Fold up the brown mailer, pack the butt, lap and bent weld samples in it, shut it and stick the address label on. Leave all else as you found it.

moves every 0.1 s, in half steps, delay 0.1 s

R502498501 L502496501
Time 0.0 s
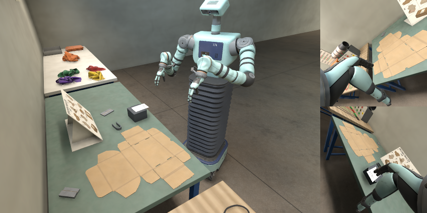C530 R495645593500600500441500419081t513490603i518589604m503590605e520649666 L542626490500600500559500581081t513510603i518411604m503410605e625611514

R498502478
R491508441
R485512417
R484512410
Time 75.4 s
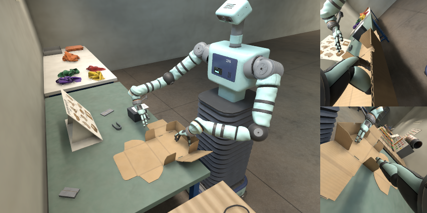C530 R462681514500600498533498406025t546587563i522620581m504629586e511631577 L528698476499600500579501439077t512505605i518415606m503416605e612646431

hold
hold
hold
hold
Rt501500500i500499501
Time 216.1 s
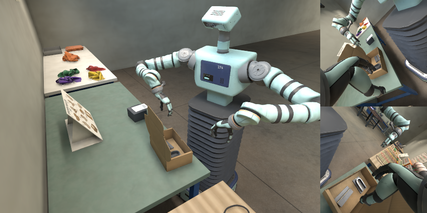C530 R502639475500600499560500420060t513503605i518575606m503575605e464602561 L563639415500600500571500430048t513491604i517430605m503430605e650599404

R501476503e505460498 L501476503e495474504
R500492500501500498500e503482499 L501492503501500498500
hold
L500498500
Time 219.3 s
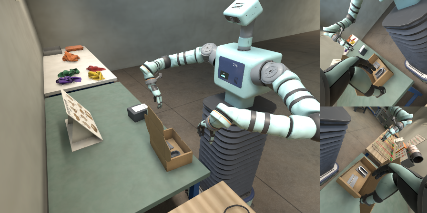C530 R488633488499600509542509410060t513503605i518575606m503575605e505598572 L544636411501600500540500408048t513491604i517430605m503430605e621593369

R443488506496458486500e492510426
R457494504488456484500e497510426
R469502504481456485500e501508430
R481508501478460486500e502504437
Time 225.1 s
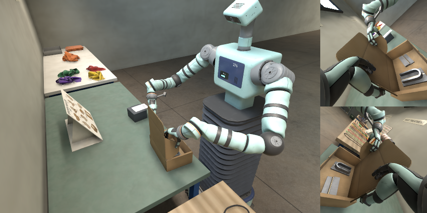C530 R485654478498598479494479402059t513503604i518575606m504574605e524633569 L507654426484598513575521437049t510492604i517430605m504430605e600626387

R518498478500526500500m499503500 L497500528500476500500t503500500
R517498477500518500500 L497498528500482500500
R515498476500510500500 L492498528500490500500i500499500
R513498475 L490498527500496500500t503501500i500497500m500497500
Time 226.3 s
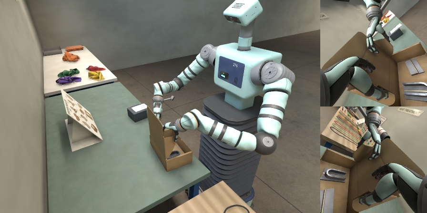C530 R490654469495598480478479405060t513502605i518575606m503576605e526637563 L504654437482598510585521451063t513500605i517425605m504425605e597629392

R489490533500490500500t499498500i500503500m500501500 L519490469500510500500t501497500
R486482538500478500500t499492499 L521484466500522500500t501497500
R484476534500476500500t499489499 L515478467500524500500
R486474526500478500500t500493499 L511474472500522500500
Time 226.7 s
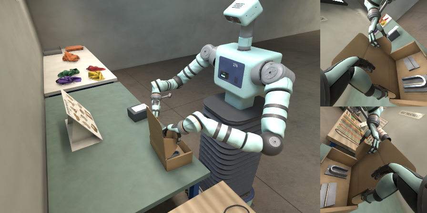C530 R487652476497598479488479403057t512504605i518574606m503575605e524632569 L508652430483598512579521442060t514497604i517425605m504425605e600624386

R488474523500478500500t500497500 L510472476500522500500t500498500
R490472524500478500500t501501500 L510472476500522500500t499499500
R487456529500474500500t501503500 L513456471500524500500t499500500
R485442533501472498500 L513442466501526498500t499501500
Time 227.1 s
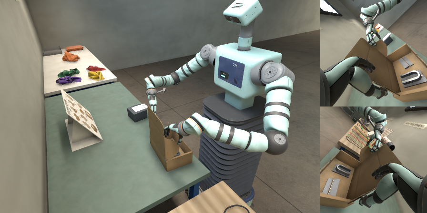C530 R485647481500598479503479402062t512500604i518575606m503575605e520628571 L509647425485598515569521431058t514496604i517425605m504425605e600620384

R490454524501480498500 L510454476501520498500
R496478512 L506478489500510500500
R500490504500498500500
hold
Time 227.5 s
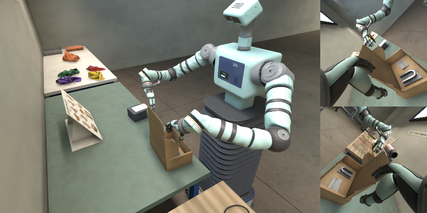C530 R482639486504598479516479404060t513503604i518575606m503575605e516621573 L511639420487598517559521422059t513496604i517425605m504425605e599614381

L502496501
R502498501
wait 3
L503498504
hold
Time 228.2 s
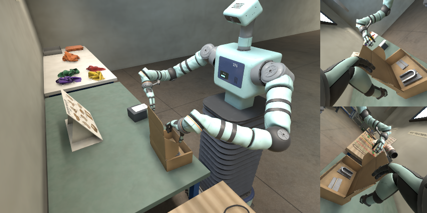C530 R482638486504598479517479404060t513503604i518575606m503575605e516621573 L511638419487598517559521422059t513496604i517425605m504425605e598614380

hold
hold
R490492524502506496500t500503500m500499500 L510462498500498500500t499494500i500505500m500506500
R479486543499512493500t500508500i500497500m500498500 L518430496501494503500t499489500i500511500m500511500
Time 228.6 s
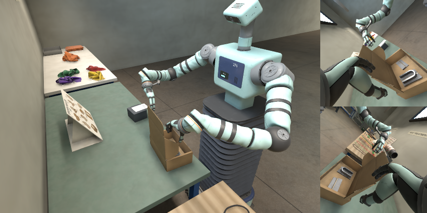C530 R482638486504598479516479404059t513503604i518575606m503575605e516621573 L511638420487598517559521422059t513496604i517425605m504425605e599614381

R480488537499518488500t500503500i500500499m500499500 L513432500502488505500t500496500i500502500m500501500
R486492522501522485500t500499500i500499500m500499500 L505448507502482505500t501487499i500508500m500504500
R488496510500528482500t500498500m500499500e504504505 L494464511502476508500t500498500i500503500m500504500
R491498500500530479500 L489478512503472511500t500497500i500505500m500505500
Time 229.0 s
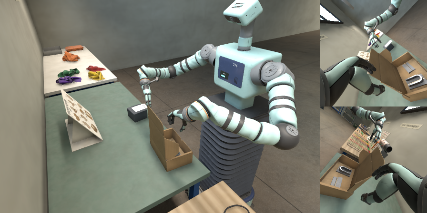C530 R478636493510597478499478402055t513506604i518574605m503574605e516619578 L513625420482597516567524430040t513485604i517433606m504432605e601608377

R493500496500530479500 L485484515503470511500t500497500i500504500m500501500
R495498497500532479500 L484486517502468513500t501486497i500510498m500503499
R496498498500532479500 L485488519502466513500t500501500i501500500m500501500e499522511
R494500499501530480500 L484488521502466513500i500497500
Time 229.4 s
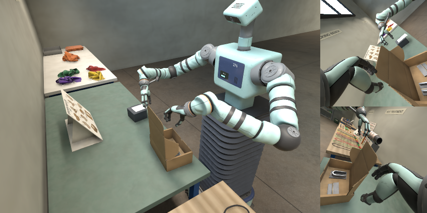C530 R476637492521594474472480406055t513506604i518573606m503573605e517620579 L508622423470595512579532448026t513478603i517441605m504436605e603609377

R494500499501530480500 L483488518502468513500
R495498497500532479500 L483488518502468513500i500498500
R495498497500532479500 L483488518504466514500
R495498497499530481500 L483488518503466515500
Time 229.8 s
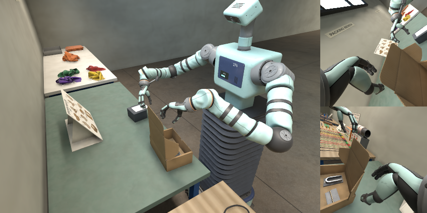C530 R475637492529590469448487416055t513506604i518573606m503573605e517619581 L504619427459591505586540470036t513485604i518437605m504436605e600615380

R495500497499530481500 L485488519502468513500
R494500499500530479500 L483488518502466513500
R494498499501532480500 L482488520502466513500
R496498498501532480500 L482488520501466512500
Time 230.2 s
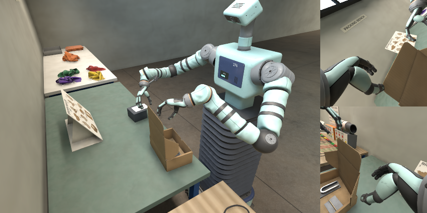C530 R473637491535585460426498433055t513506604i518573606m503573605e517618582 L499617431450586495586550497036t513485604i518436605m504436605e593625391

R497498496500530479500 L483488518501466512500
R495498497499528481500e500504496 L483488518502468513500
R498498499499518488500 L483494518501468514500
L486500518499470515500
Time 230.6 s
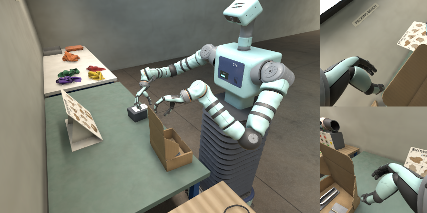C530 R472638490537580453415508447055t513506604i518573606m503573605e517618582 L495615434445582485581557516036t513485604i518436605m504436605e587631401

L492512514498476517500
L496524512497482519500
L499538506495488518500
L503546504494494515500
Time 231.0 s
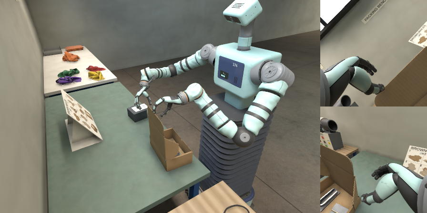C530 R472638490537580452415509448055t513506604i518573606m503573605e517618582 L493619437438574474569567528036t513485604i518436605m504436605e585636411

L505548503494498511500e524510490
L506544501496500507500
L504528500
L503510499499500502500
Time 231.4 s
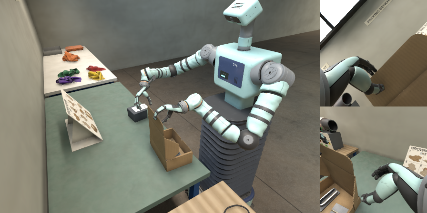C530 R472638490537580452415509448055t513506604i518573606m503573605e517618582 L493629438433569471563573527036t513485604i518436605m504436605e590639410

hold
hold
L503498499
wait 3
R504496497 L504496497
R505496496
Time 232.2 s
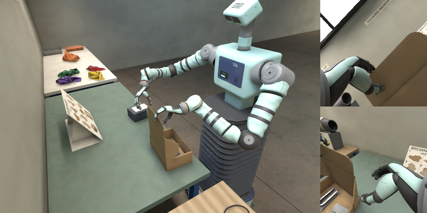C530 R472638490537580452415509448055t513506604i518573606m503573605e517618582 L493630438433568471563573527036t513485604i518436605m504436605e591640410

hold
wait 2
L504496500t500495500i500505500m500505500
hold
L504498500t500495500i500505500m500505500
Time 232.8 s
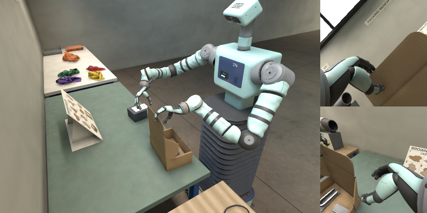C530 R472638490537580452415509448055t513506604i518573606m503573605e517618582 L493630437433568471563573527032t513483604i518439605m504438605e591640410

Lt500496500i500505500m500505500
Lt500496500i500505500m500505500
L504496500t500496500i500505500m500505500
L506496501t500496500i500505500m500505500
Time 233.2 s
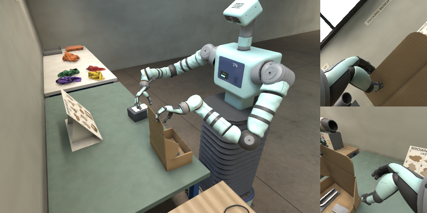C530 R472638490537580452415509448055t513506604i518573606m503573605e517618582 L493630438433568471563573527022t513479604i518444605m504444605e591640410

L508498502t500496500i500505500m500505500
L508498502t500496500i500505500m500505500
L508496502t500496500i500505500m500505500
L510498503501500503500t500499500i500500499m500505500
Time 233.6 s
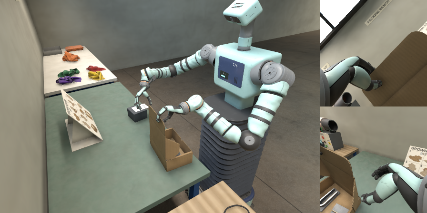C530 R472638490537580452415509448055t513506604i518573606m503573605e517618582 L494630438433568471563573527012t513474605i518449606m504450605e592640410

L510498503500500504500t500501500i500499500m500505500
L509500500497500505500m500505500
L511502501497500505500t500493498i500505499m500501499
L512504504496500507500t501481494i499512496m500504497
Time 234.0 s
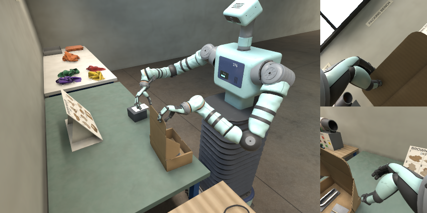C530 R472638490537580452415509448055t513506604i518573606m503573605e517618582 L496630439431566470561575527010t513474605i518449606m504455606e593641410

L513506505494500511500t503473488i499518492m500507495
L518510505494500515500t503473488i499518492m500509495
L520514509493500517500t503475488
L522518510492500516500m501509495e520506492
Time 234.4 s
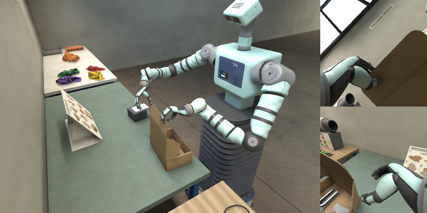C530 R472637490537580452415508448055t513506604i518573606m503573605e517618582 L499631440426560468555580524001t513468603i518454604m503456604e597643409

L524520506492500516500
L522526505494500515500m501510495
L518532505496500512500t504480490m500511494
R501498498 L514536503495500509500
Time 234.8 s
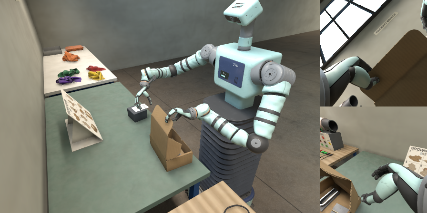C530 R472637490537580452415508448055t513506604i518573606m503573605e517618582 L504634442420549465545587520000t512464602i514454604m503454605e601644409

L512538502496500507500t503484492i503517492m503513492
L507540499498500508500
L505540498498500508500
L503534499497500505500t502481491i502514494
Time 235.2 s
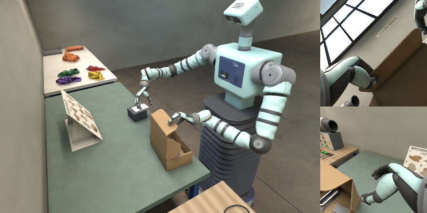C530 R472638490537580452415508448055t513506604i518573606m503573605e517618582 L507641443417542464538591517000t513465602i515455604m506454604e605646410

L500530500t502478490i501511495m497510496
L498524499501500498500t501479490i501513494e498498499
Lt504477488i502514493m499511496
hold
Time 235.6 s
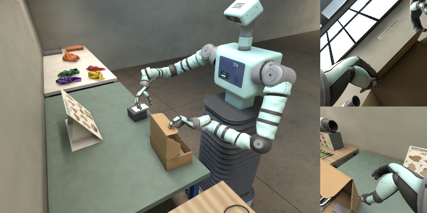C530 R472637490537580452415508448055t513506604i518573606m503573605e517618582 L507645444415537463534593514001t513466603i517454604m503451606e606647411

hold
L499510502504500493500t501484493i499513495m500510496
L502510505505500491500t500495498i500505499m500504499
L500516504506500489500t500501500i501500500m499500500
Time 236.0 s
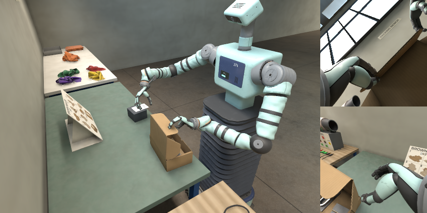C530 R472637490537580452415508448055t513506604i518573606m503573605e517618582 L507645443415537463534593515001t514465602i517453604m504450606e606647411

L499520502507502488500t501501500i501500500m500500499
L499520502508502486500t501501500i501501499m500501499
L499518502508500484500t500501500i501501499m500502498
L499518502508500481500t500504500i501499499m500499498
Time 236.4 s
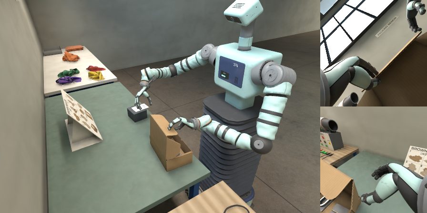C530 R472638490537580452415509448055t513506604i518573606m503573605e517618582 L508648444417543464540590517012t514469603i518447606m503443608e607647411

L499518502509500480500t500511500i500494498m501496497
L499516502509500482500t499512500i499494499m501499497
L499512502508500484500t499512500i499496499m501501497
L502508501505500487500t499504501i499498500m501504498
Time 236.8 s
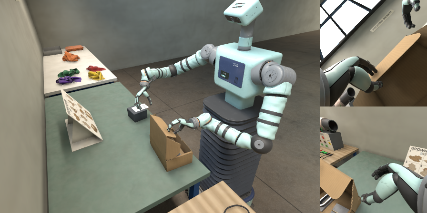C530 R472637490537580452415508448055t513506604i518573606m503573605e517618582 L508652444423555467550584522030t513480604i518438605m503435606e608648412

L503506499504500488500t500499501
L503504499505500491500t500497500m500505499
Lt500498500i500502500m500505500
Li500503500
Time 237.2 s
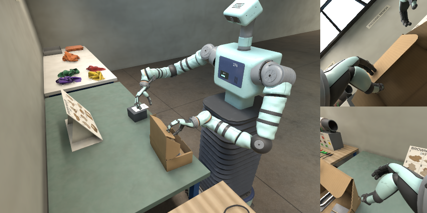C530 R472637490537580452415508448055t513506604i518573606m503573605e517618582 L508653445428562469557579525035t513483605i517435605m504437604e608648413

L502502496501500498500i500504500
Lm500504501
Li500503500
hold
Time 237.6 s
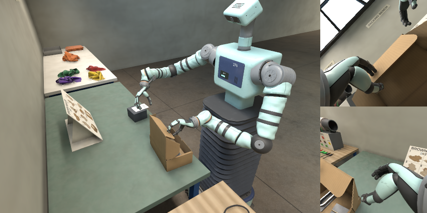C530 R472638490537580452415508448055t513506604i518573606m503573605e517618582 L508654445428562469557578525031t513482605i517438605m504439604e608648413

Lm499502500
L503496499502500496500t500503500i500497500m499499500
L506470501507500488500t500508500i500491500m499492500e492496498
L510442503509500480500t500512500i500488500m500488500e486498501
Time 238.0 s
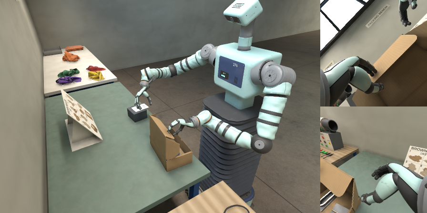C530 R472638490537580452415508448055t513506604i518573606m503573605e517618582 L508653445429563469558578525031t513483605i517439605m503439605e608648413

L508430502510500478500t500509500m500487500e480500512
L506426501510500478500m500490499e472502523
L517424507510500476500m500497500e469506540
L530430507514498474500m500501500e471510555
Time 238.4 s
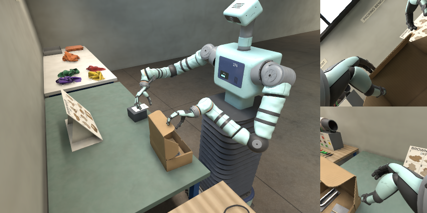C530 R472638490537580452415509448055t513506604i518573606m503573605e517618582 L511638445442578475571563531055t513494605i517428605m503424605e602649418

L532454483519496476500e482504529
L526478455526494482500m500502500e498502504
L525490441528492486500e506502497
L524492438528492486500e504498488
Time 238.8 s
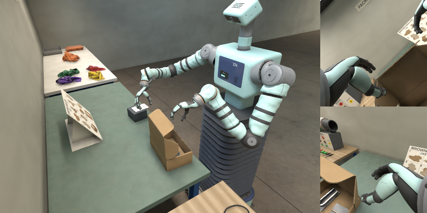C530 R472638490537580452415508448055t513506604i518573606m503573605e517618582 L516630442455588486579547540055t513494605i517427605m503426605e601649422

L518494441528494486500e499496493
L513496446528496486500e496500503
L507500449527500487500
L498502453526506489500
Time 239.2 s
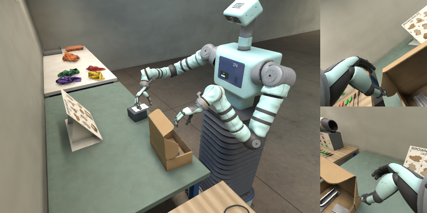C530 R472638490537580452415509448055t513506604i518573606m503573605e517618582 L520630429466594504582527551055t513494605i517427605m503427605e601649421

L488506455528510490500
L480510457527514492500
L475514462525518495500
L472514463527520496500
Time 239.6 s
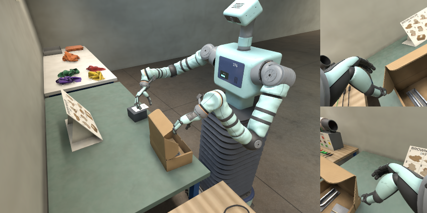C530 R472638490537580452415508448055t513506604i518573606m503573605e517618582 L517632420475593526587509548055t513494605i517427605m503427605e599647417

L472514463527518496500
L471514464527518496500
L472514467524518497500
L475512471522516498500
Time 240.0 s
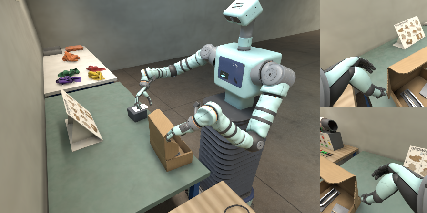C530 R472638490537580452415508448055t513506604i518573606m503573605e517618582 L511636413485586549594497535055t513494605i517427605m503427605e596643411

L485506481514510499500
L496500491507504499500
hold
hold
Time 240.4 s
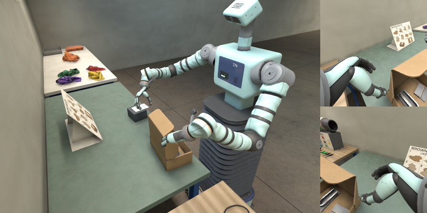C530 R472638489537580452415509448055t513506604i518573606m503573605e517618582 L507637409491580560596491526055t513494605i517427605m503427605e593640408

L502498501
hold
R501502498 L502504501
R503528490503494495500 L497528505503506495500
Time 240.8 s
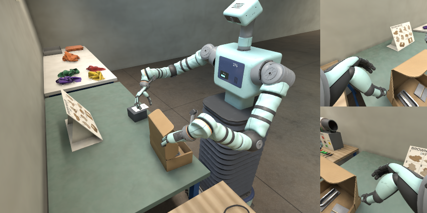C530 R472638490537580452415509448055t513506604i518573606m503573605e517618582 L507637409491580560596491526055t513494605i517427605m503427605e592640408

R506554480504486488500 L493554512507512490500
R506562476503484486500 L490562515508514489500e484500517
R509560475503484486500 L490560519508516489500e477496517
R515552476503482486500 L492552528509520487500e476492512
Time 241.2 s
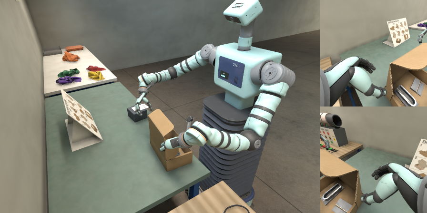C530 R473648486547577457421516441055t513506604i518573606m503573605e517621576 L505648411501577563597484518055t513494605i517427605m503427605e591640410

R522542476503480486500 L496542534508520489500
R527522478502488492500 L502522535506512494500
R530504482 L507504533
R532498483499500502500t500499500 L510498532499500502500
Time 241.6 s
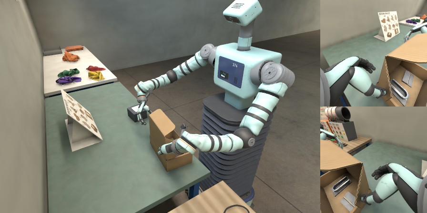C530 R477657481559573465430524432055t513506604i518573606m503573605e516624568 L504657418515573567597476504055t512494605i517427605m503427605e587639413

R531498485498500504500 L510498532498498504500e514512508
R526498485497500505500 L505496530497498505500e513508500
R523498483497500505500 L502498526497500505500e511506501
R523500487497500510500t501499501 L506500523497500510500t502501500e516510504
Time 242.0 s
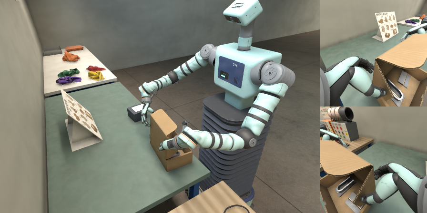C530 R483658477557574464430521432055t512506604i518573606m503573605e518626568 L505657426513574566598479505055t511494605i517427605m503427605e591642415

R523502494494500515500 L510502519494500515500e527516505
R526504502489500521500 L518504517490500522500e540522506
R527506510486500526500 L526506514488500527500t502499500
R529508513486500531500t502501500 L529510513487500529500
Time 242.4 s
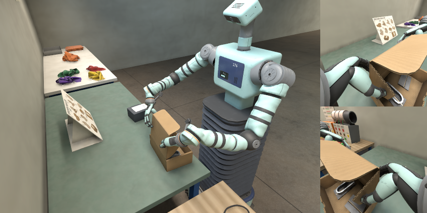C530 R487659476549578461428511431056t512504605i518573606m503573605e522630571 L507659429504578562599490506056t512495604i517427605m503427605e597645415

R530512512485500533500t501503500i500497500m500498500 L529512513488500532500e559528525
R528514511485500533500t501511500i500491500m500496500 L529514513487500534500e566524517
R527516512485500533500t502518498i500487499m500493499 L528516511485500533500e563522522
R527520512485500533500t501514499i500489499m500495499 L527520510485500533500t502500500e560518523
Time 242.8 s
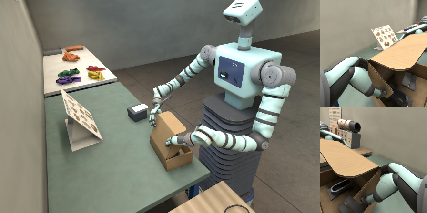C530 R493662478526583451429482432050t512509605i518572606m503571605e536639580 L513662432482583552598518506055t513494604i517426605m503427605e614653422

R525522513486500531500t501510498i500489499m500493499 L525520509487500534500i501501501e561512517
R521522511486502531500t501503499m500494500 L523522508488500532500
R518520509488502527500t501500500i499492500m500495500 L520518504488500527500t501499500
R511514508493500517500t501498501i499495500 L516494491492498511500i500501500
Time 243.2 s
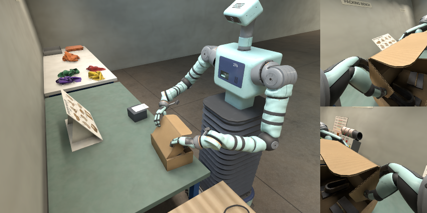C530 R496666480508582443435461435037t512517604i518568605m504566605e546644582 L517666433464582545592539503056t513495604i518426606m503427605e624655425

Rt501498501i499496500m500499500 L515468481496496495500
Rt501498500i500497500 L512454486494494486500t500499500
Rt502498500i500498500m500500501 L509448500492490482500t499500500
L510444512488486480500
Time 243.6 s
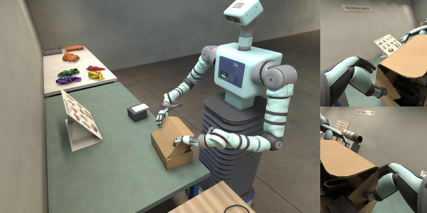C530 R497668481501580441439454436040t512514605i518567606m504565605e549645584 L520662430462584539592540503055t514494604i518427606m503427605e626655423

Rt502498500 L509442521484486478500e460500508
Rt501498500 L506444526483486477500e447496501
Rm500499499 L503450533483486477500e440488481
Ri500498500 L498458542484488478500e432484482
